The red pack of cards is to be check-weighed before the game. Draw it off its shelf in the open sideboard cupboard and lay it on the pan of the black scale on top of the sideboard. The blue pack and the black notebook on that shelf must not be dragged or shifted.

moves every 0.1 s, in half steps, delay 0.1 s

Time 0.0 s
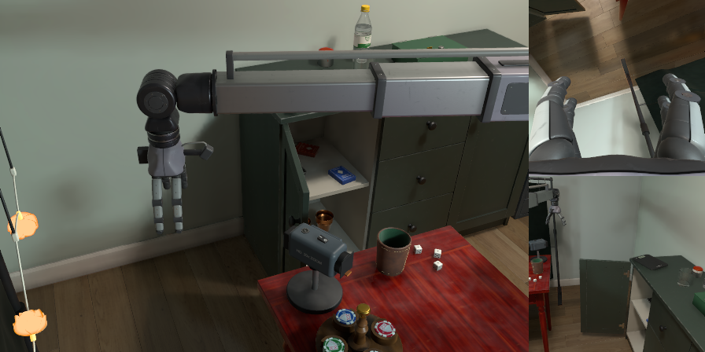C533 R451664474500600500505500400126t518426647i518574647m482574647r482426647e476602474

hold
R506500508500502500500t500506500i500494500m500494500r500506500
R514500522500504502500t500512500i500489500m500489500r500511500
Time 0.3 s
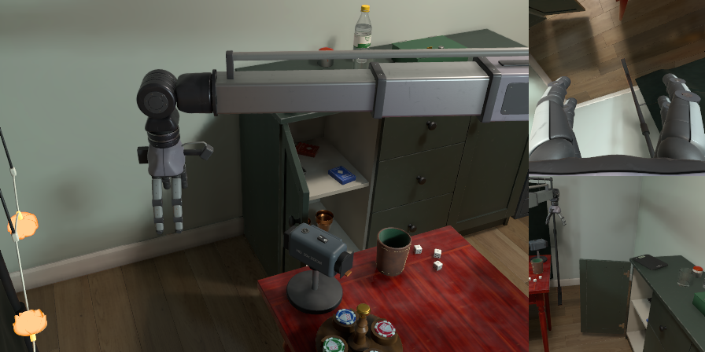C533 R452664474500600500505500400126t518426647i518573647m482573647r482427647e476602474

R529500543500508504500t500511500i500489500m500489500r500511500
R543500563500514506500t500509499i500490499m500490499r500510499
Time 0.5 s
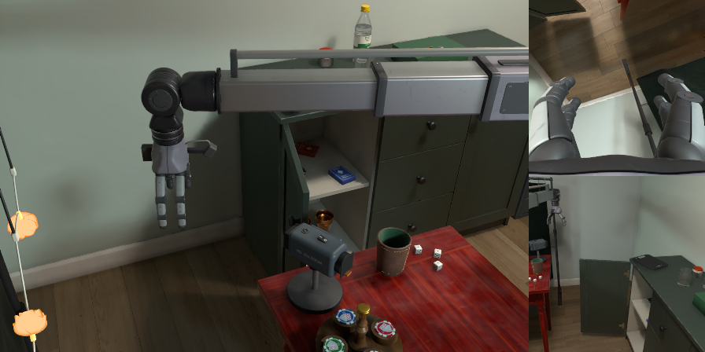C533 R454664477499600500503500400113t518435647i518565647m482565647r482435647e478602476

R554500577500516508500t500506500i500489500m500489500r500511500
R560500585500518508500t500505500i500490500m500490500r500510500
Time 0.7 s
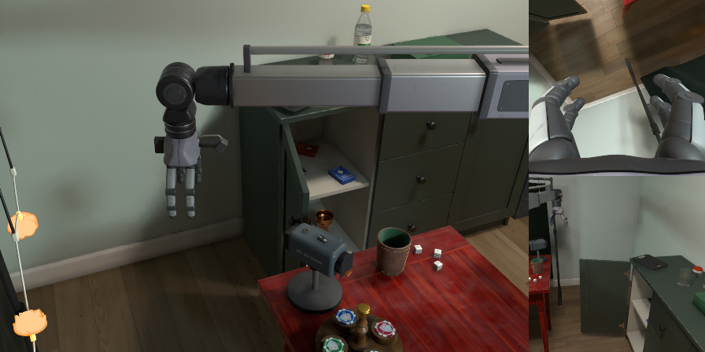C533 R459664485497600500497500400102t518441647i518559647m482559647r482441647e484602482

R562498587500518508500t500505500i500495500m500495500r500505500
R560498587502518508500t500506500i500497500m500497500r500503500
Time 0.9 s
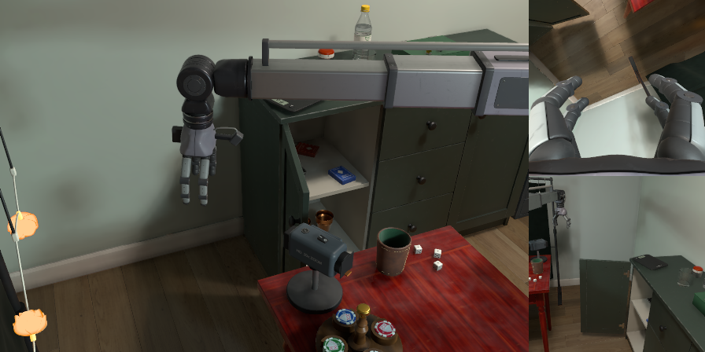C533 R465664494494600500491500400093t518444647i518553647m482553647r482448647e492602490

R560498587502518508500t500499500i500494500m500494500r500506500
R558498587502518508500t500498500i500499500m500499500r500501500
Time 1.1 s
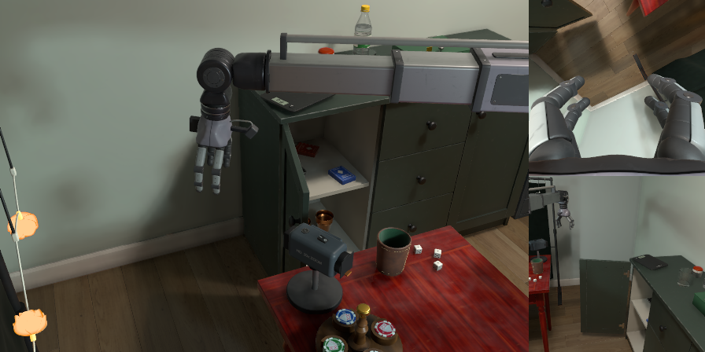C533 R472663503491600502484500401088t518447647i518551647m482551647r482449647e501602498

R560498587502518508500t500501500
R560498587502518508500t500507500i500494500m500494500r500506500
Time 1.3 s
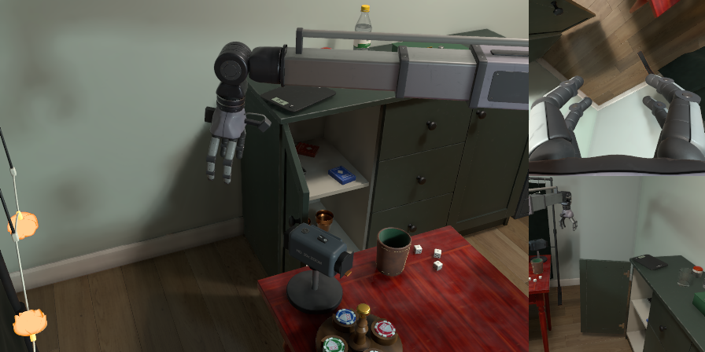C533 R478663513487599503477500403088t518445647i518549647m482549647r482451647e508602505

R560498585502518508500t500504500i500501500m500501500r500499500
R560498589504518508500
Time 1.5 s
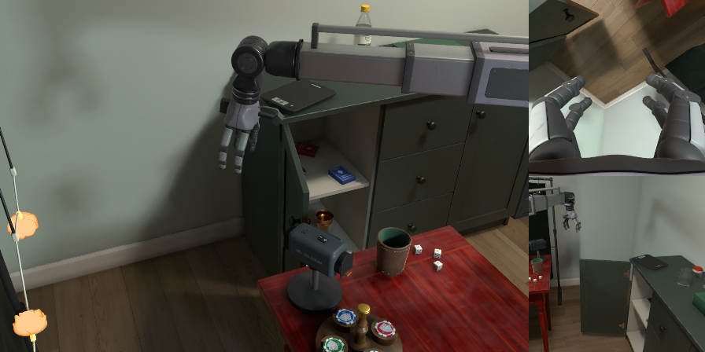C533 R485663522485599504471499404081t518450647i518547647m482547647r482453647e517602512

R560496589504518508500
R560496587504518508500
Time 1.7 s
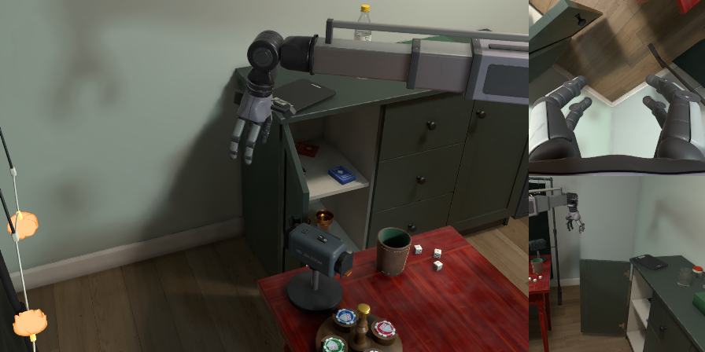C533 R491663532482598506465500406083t518450647i518550647m482550647r482451647e524602519

R560496587504518506500
R558496585504518506500
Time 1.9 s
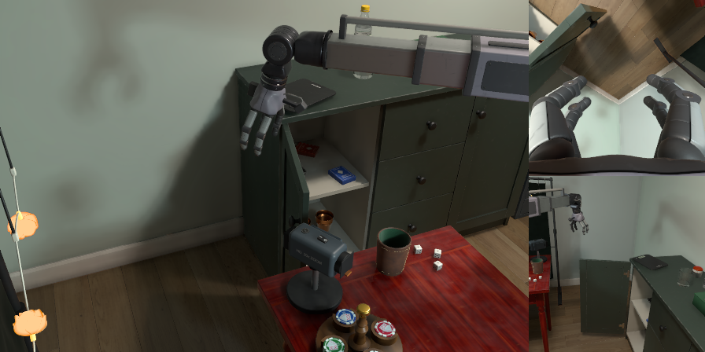C533 R498662541480598509458499409084t518450647i518550647m482550647r482450647e532602526

R560496587504518506500
R560496585504518508500
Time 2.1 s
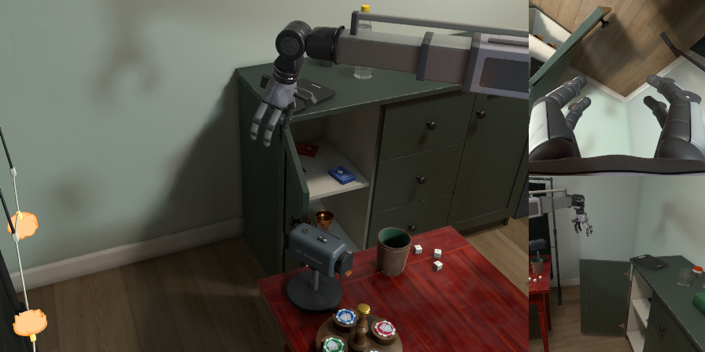C533 R504662550478597511452500412084t518450647i518550647m482550647r482450647e539602533

R560494587506518508500
R558494585506518506500
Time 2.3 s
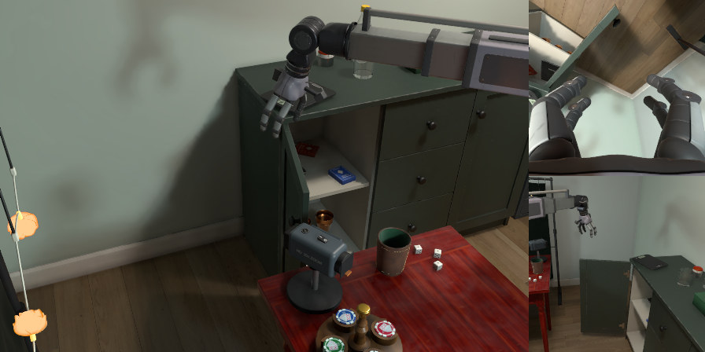C533 R511661560476596514446499416084t518450647i518550647m482550647r482450647e546602539

R558496587506518506500
R558494585506518506500
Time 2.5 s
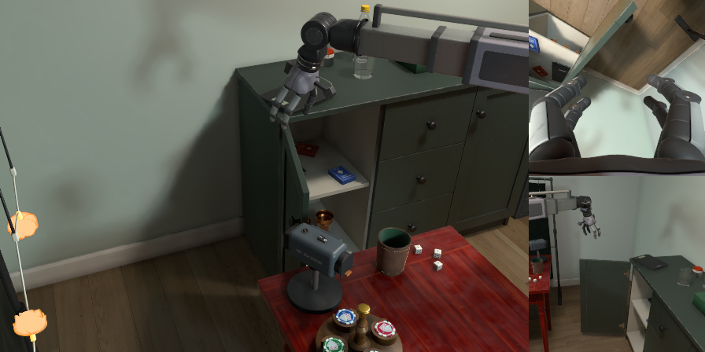C533 R517661569475595518441500419084t518450647i518550647m482550647r482450647e553602545

R560494587506518506500
R560494587506518506500
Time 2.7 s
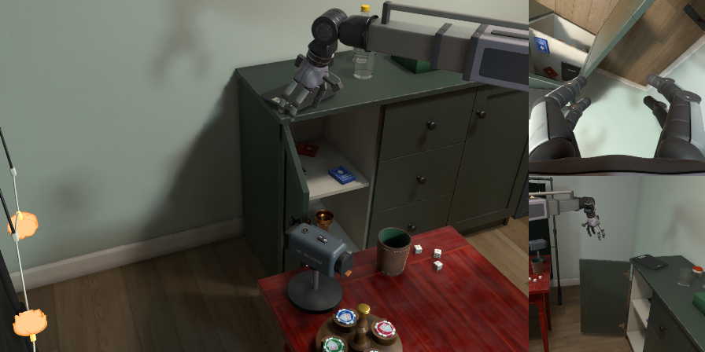C533 R523660579474594522436500423084t518450647i518550647m482550647r482450647e559602551

R560494587506518506500
R558494585506518506500
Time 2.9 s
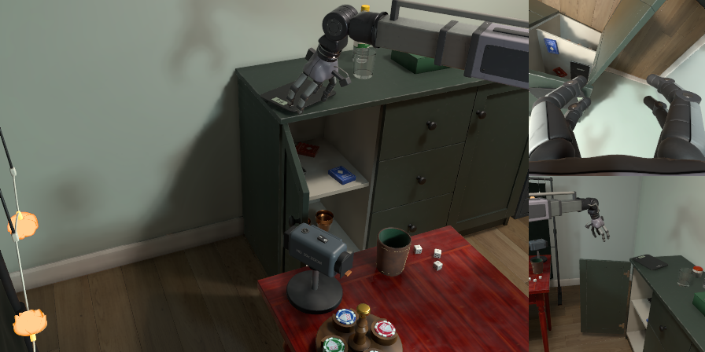C533 R530659588473593525431499428084t518450647i518550647m482550647r482450647e565602557

R558494583508518504500
R560492587508520504500
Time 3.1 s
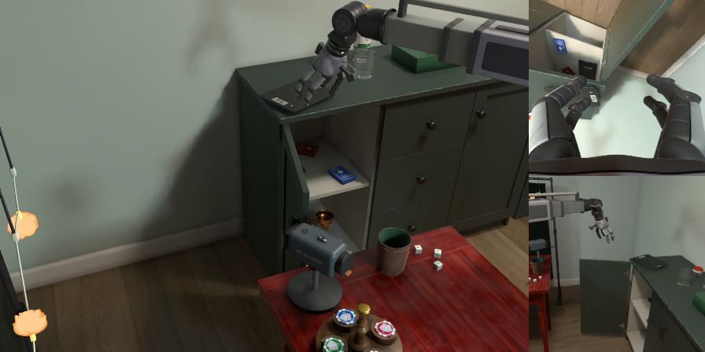C533 R536659597473592529426499433084t518450647i518550647m482550647r482450647e571602563

R558492587508520506500
R558492585506518506500
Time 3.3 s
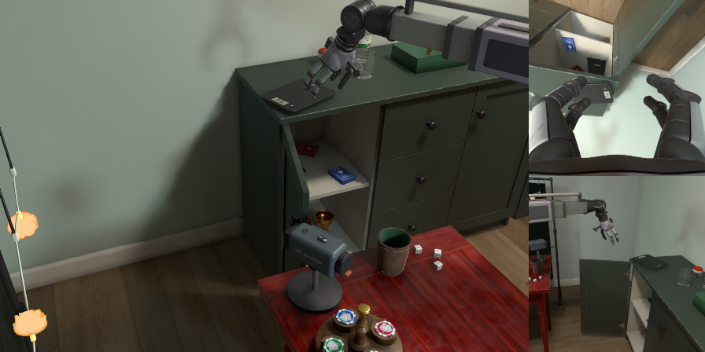C533 R543658607474591533421500438084t518450647i518550647m482550647r482450647e576602568

R558492585506518504500
R558492585508518504500
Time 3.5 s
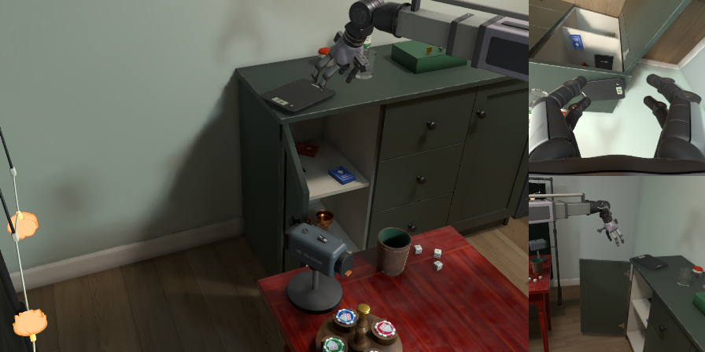C533 R549657616474589537417499444084t518450647i518550647m482550647r482450647e582602574

R558492585508518504500
R558492585508518504500
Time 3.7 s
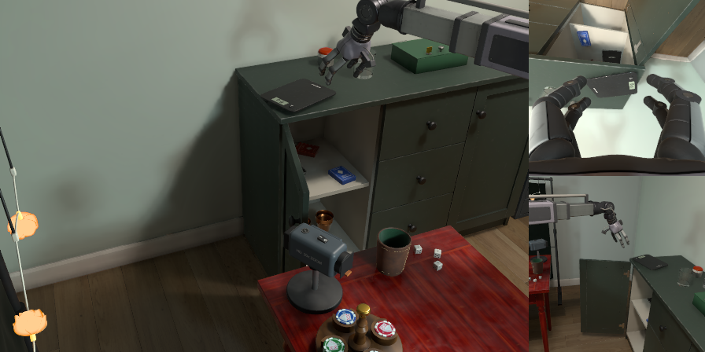C533 R556656626475588541414499449084t518450647i518550647m482550647r482450647e586602580

R556492583508518502500
R554492579508516502500
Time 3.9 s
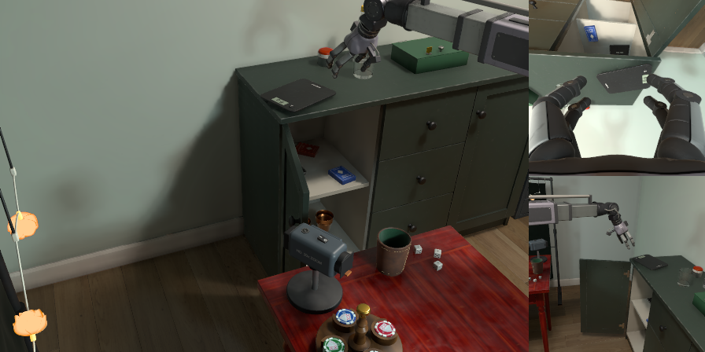C533 R562655635477586545411499455084t518450647i518550647m482550647r482450647e591602587

R543492563506514502500
R531494547506510502500
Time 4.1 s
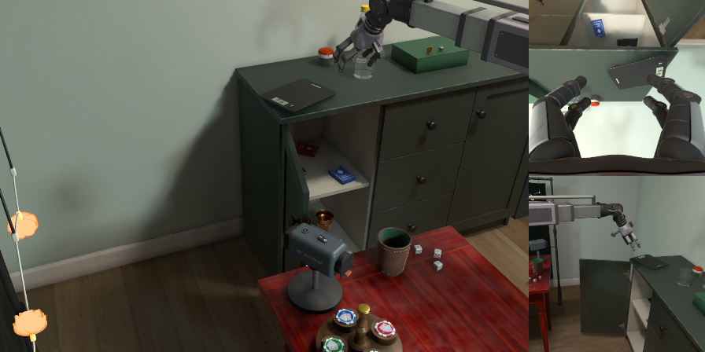C533 R568654644479585548408500460084t518450647i518550647m482550647r482450647e595602592

R517496526504506500500
hold
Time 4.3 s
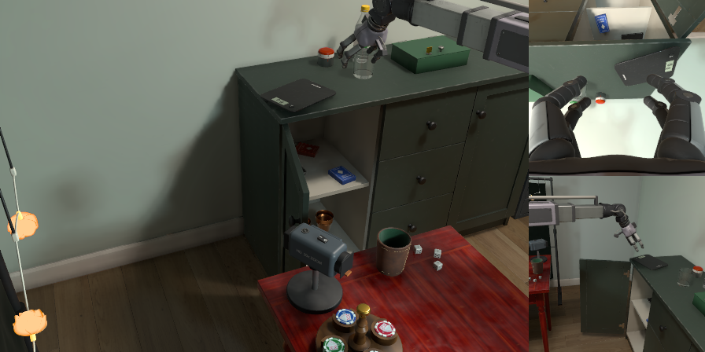C533 R571654648480584550407500463084t518450647i518550647m482550647r482450647e597602596

hold
R500500500
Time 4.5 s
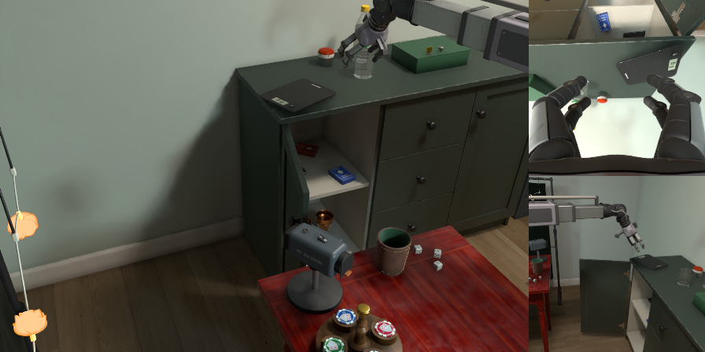C533 R571654648481584551407500464084t518450647i518550647m482550647r482450647e598602597

R500500500
hold
R500504498
R500510500
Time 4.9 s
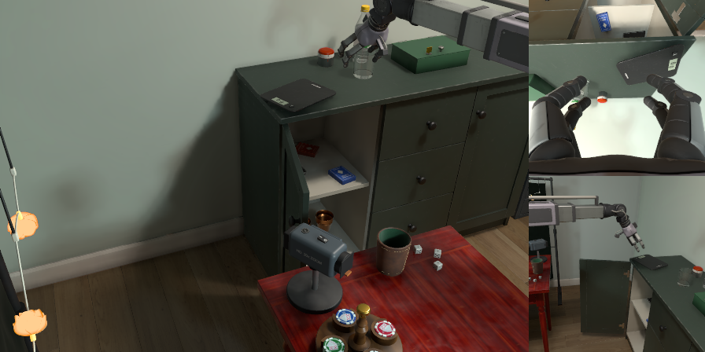C533 R571654648481584551407500464084t518450647i518550647m482550647r482450647e598602597

R500518500e500516502
R500524500e500524502
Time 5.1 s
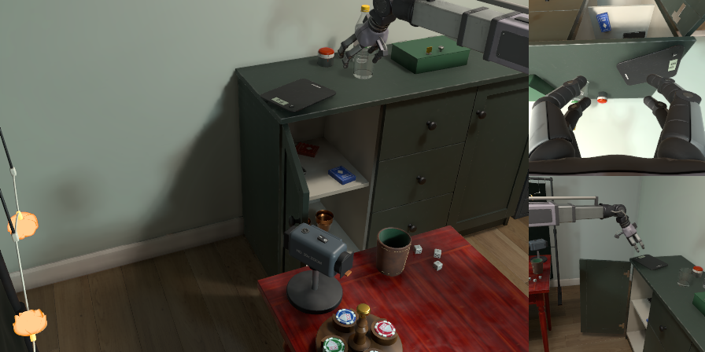C533 R571655648481584551407500464084t518450647i518550647m482550647r482450647e598603596

R500530500e500530500
R500536500e500536500
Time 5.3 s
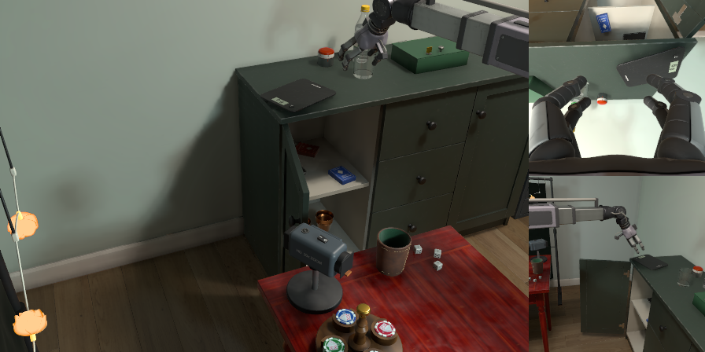C533 R571657648481584551407500464084t518450647i518550647m482550647r482450647e598606596

R500544500e500540502
R500548500e498544504
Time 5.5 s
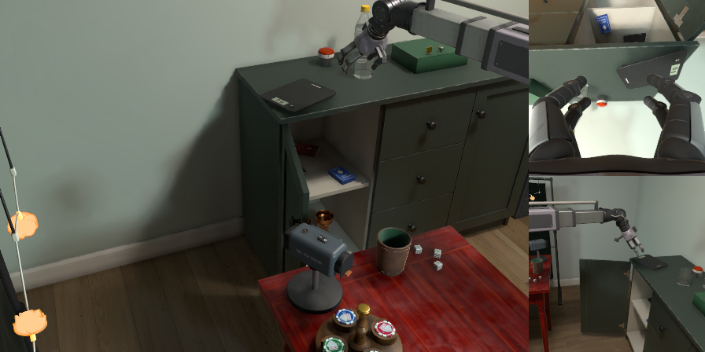C533 R571661648481584551407500464084t518450647i518550647m482550647r482450647e598609597

R500552500e498544506
R500556500e496544508
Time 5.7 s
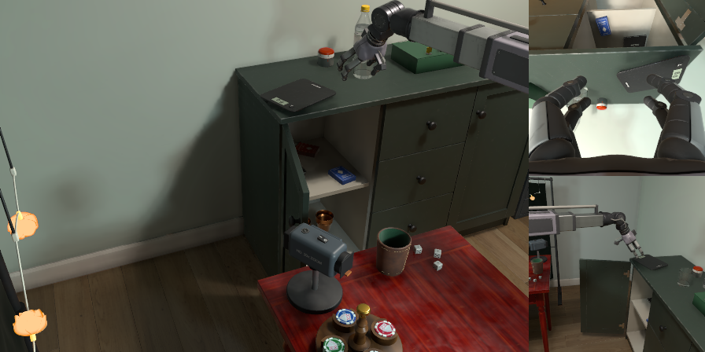C533 R571666648481584551407500464084t518450647i518550647m482550647r482450647e598614597

R500556500e498544506
R500554500e498544504
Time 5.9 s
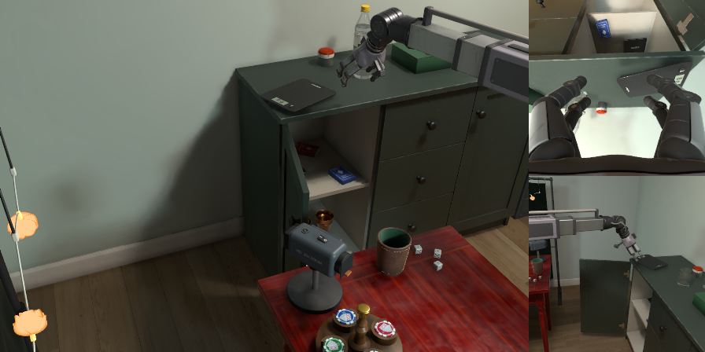C533 R571671648481585550407500464084t518450647i518550647m482550647r482450647e597619597

R500554500e500544502
R500552500e500544502
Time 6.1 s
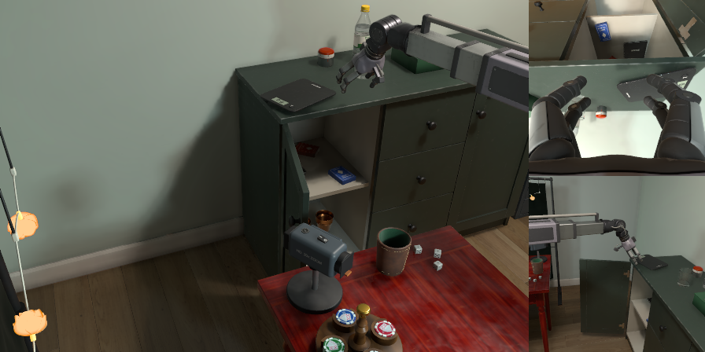C533 R571677648481585550407500464084t518450647i518550647m482550647r482450647e597624597

R500554500e498544502
R500554500e500544502
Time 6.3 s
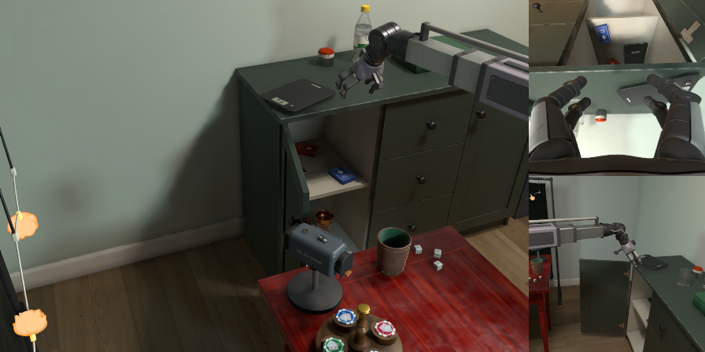C533 R571682648481585550407500464084t518450647i518550647m482550647r482450647e597629597

R498554500e500544502
R500554500e500544502
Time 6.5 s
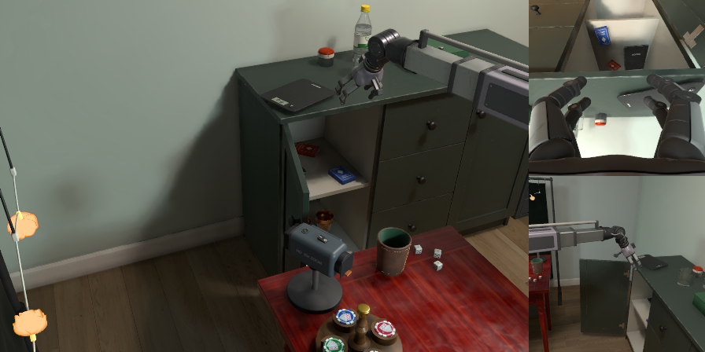C533 R571687648481585549407500464084t518450647i518550647m482550647r482450647e597634597

R500554500e500544502
R500550500e500544500
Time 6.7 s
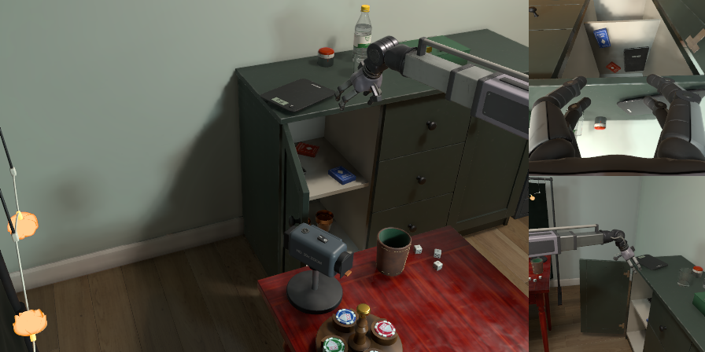C533 R571692648481585549407500464084t518450647i518550647m482550647r482450647e597639597

R500552500e500544500
R500554500e500544502
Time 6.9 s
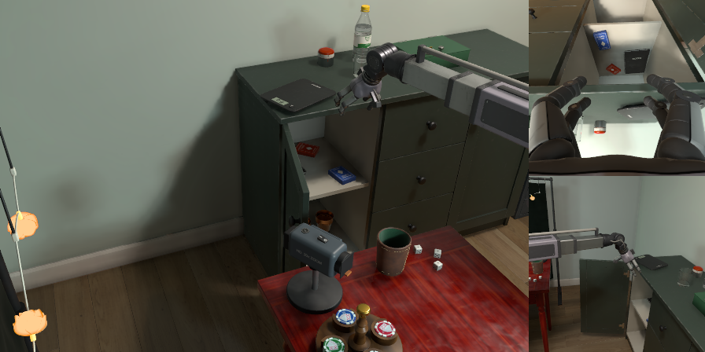C533 R571696648481585550407500464084t518450647i518550647m482550647r482450647e597644597

R500556500e500544502
R500554500e500544502
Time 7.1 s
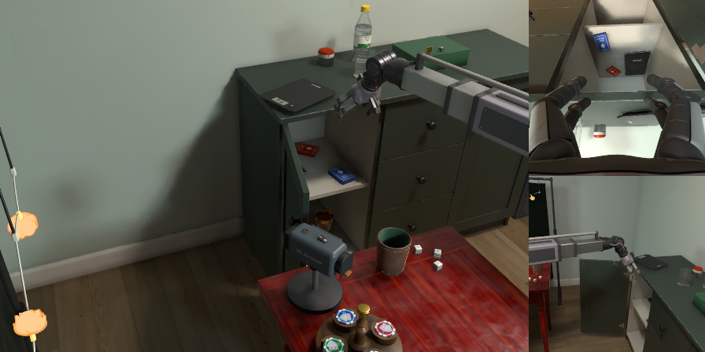C533 R571702648481585550407500464084t518450647i518550647m482550647r482450647e597649597

R500550500e500544500
R500552500e500544500
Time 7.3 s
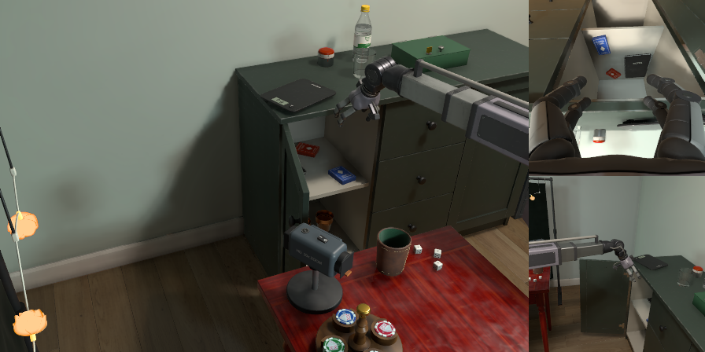C533 R571707648481585549407500464084t518450647i518550647m482550647r482450647e597654598

R500552500e500544502
R500554500e500544502
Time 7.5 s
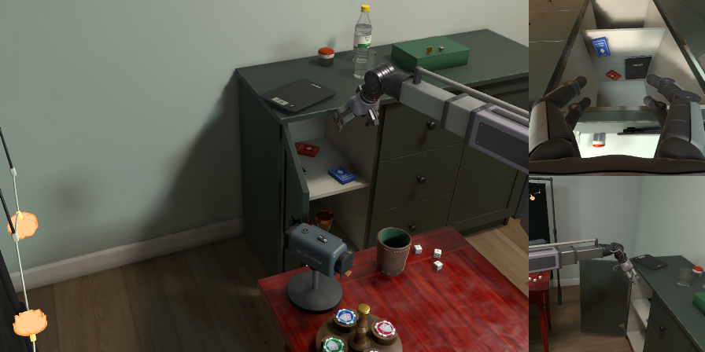C533 R571711648481585550407500464084t518450647i518550647m482550647r482450647e597659597

R500554500e500544502
R500552500e500544500
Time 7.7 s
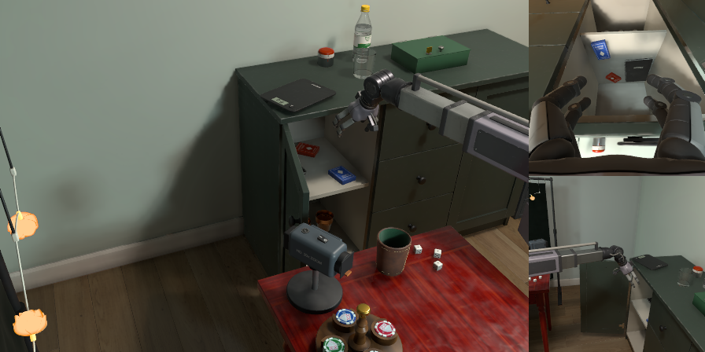C533 R571717648481585550407500464084t518450647i518550647m482550647r482450647e597664597

R500554500e500544502
R500552500e500544500
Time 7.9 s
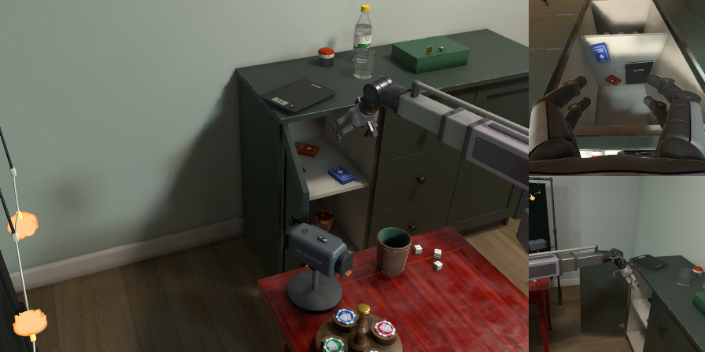C533 R571722648481585550407500464084t518450647i518550647m482550647r482450647e597669597

R500552500e500544502
R500554498e500544502
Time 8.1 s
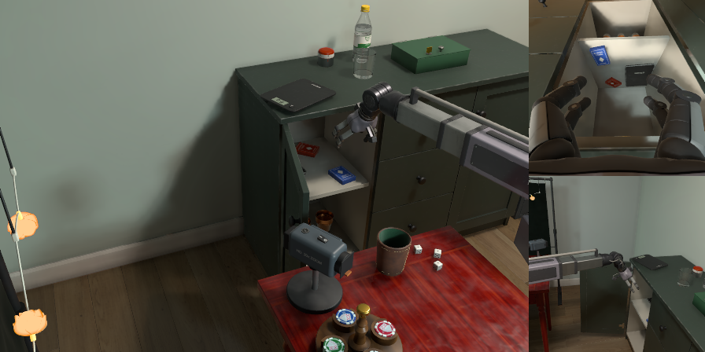C533 R571726648481585550407500464084t518450647i518550647m482550647r482450647e597674597

R500554498e500544502
R500552500e500544502
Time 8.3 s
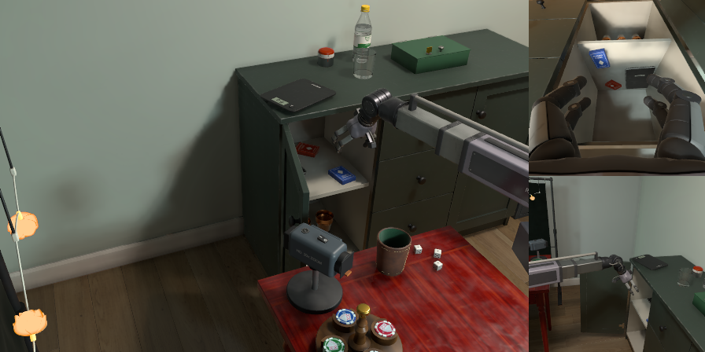C533 R571732648481585550407500464084t518450647i518550647m482550647r482450647e597679597

R500552500e500544502
R500552500e500544502
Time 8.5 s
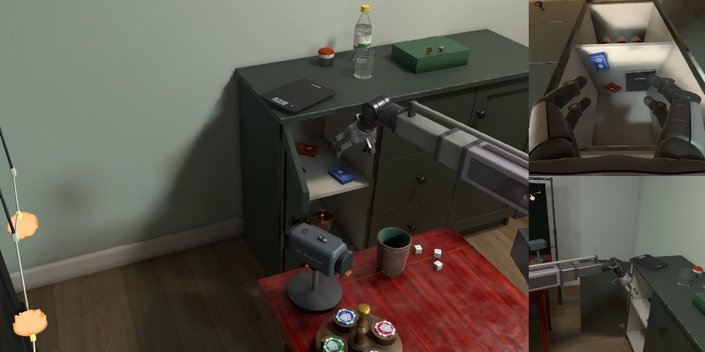C533 R571737648481585550407500464084t518450647i518550647m482550647r482450647e597684597

R500552500e498544502
R498552500e500544502
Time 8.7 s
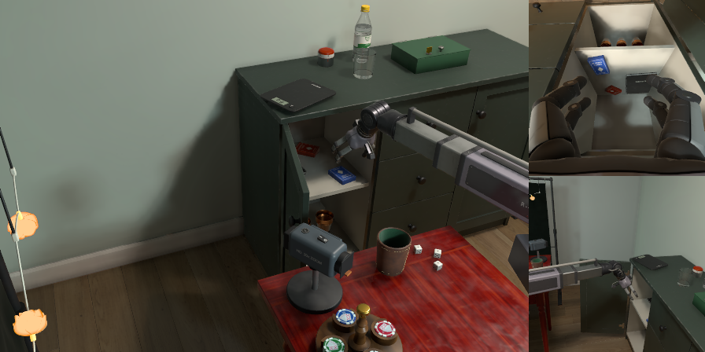C533 R571741648481585550407500464084t518450647i518550647m482550647r482450647e597689597

R500546500e500544498
R500540500e504544496
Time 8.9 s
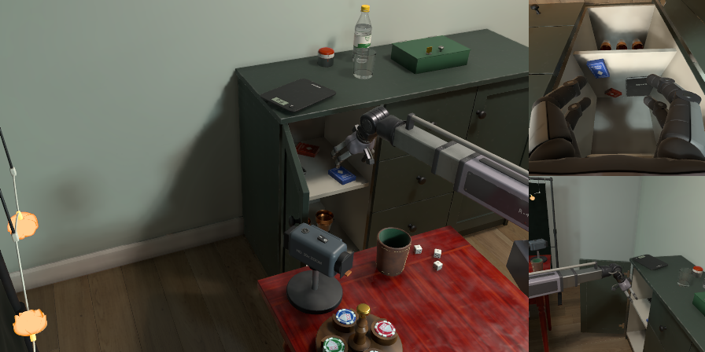C533 R571746648481585550407500464084t518450647i518550647m482550647r482450647e597694597

R500530500e502532498
R500518500e500520500
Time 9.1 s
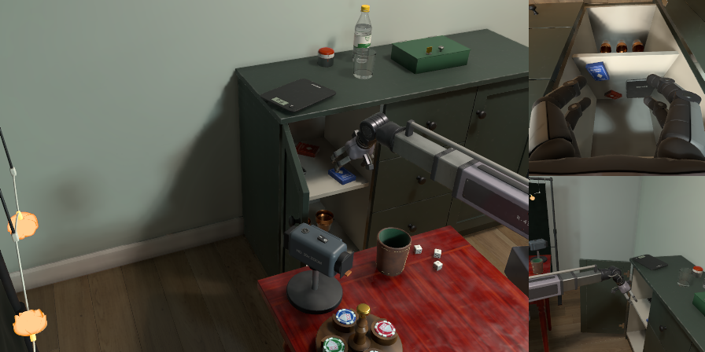C533 R571751648481584551407500464084t518450647i518550647m482550647r482450647e598699597

R500510500e500510502
R500506500
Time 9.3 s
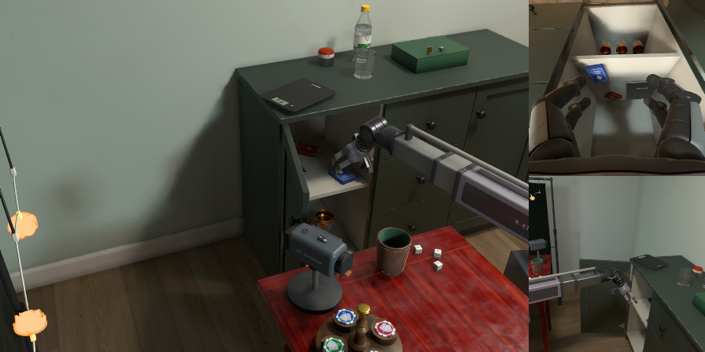C533 R571753648481584551407500464084t518450647i518550647m482550647r482450647e598702596

hold
hold
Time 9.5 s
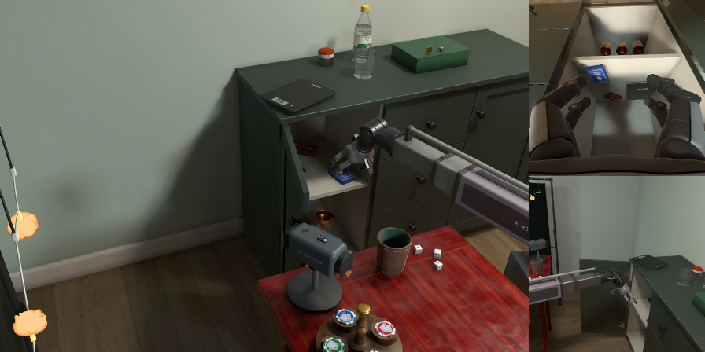C533 R571754648481584551407500464084t518450647i518550647m482550647r482450647e598702596

R500504500
R500512500e500512502
R500526500e500526502
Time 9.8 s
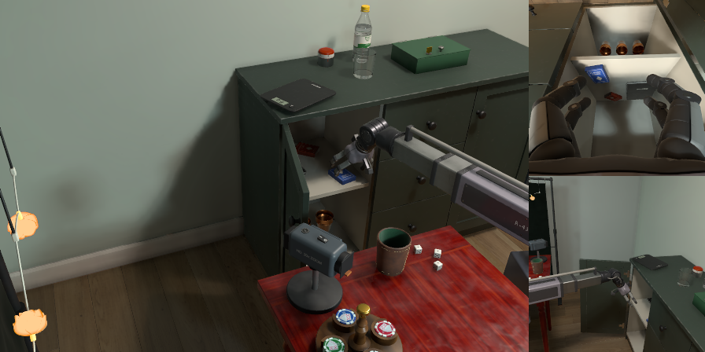C533 R571754648481584551407500464084t518450647i518550647m482550647r482450647e598702596

R500540500e500538502
R500552500e498544506
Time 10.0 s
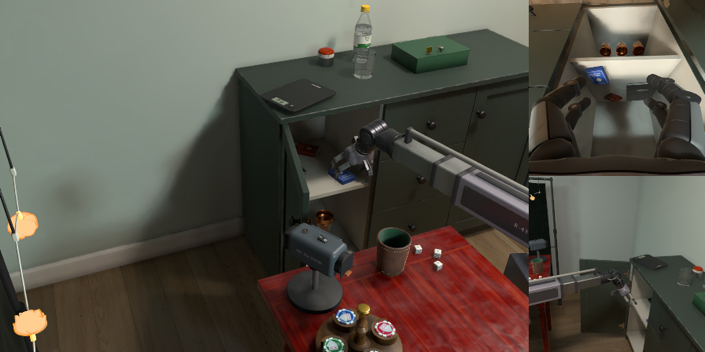C533 R571756648481584551407500464084t518450647i518550647m482550647r482450647e598705596

R500558500e496544508
R500558500e498546506
